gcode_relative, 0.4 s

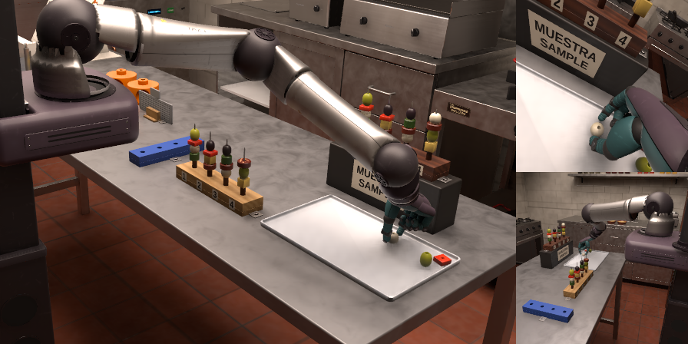R 582 -327 27, -2 21 -98, 99 11 0, 15, tips 15 25 125, 15 68 126, 6 43 74, -10 40 66, -21 39 60. Base. Camera -319 -1090 657, 54 74 -41, 82 -57 5

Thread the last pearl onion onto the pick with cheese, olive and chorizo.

G91 G1 X0.2 Y0.1 Z-2.5 A0.0 B0.0 C0.0 S0.0
M100 (thumb) 0.1 3.2 0.0
M100 (index) 0.7 -5.8 0.2
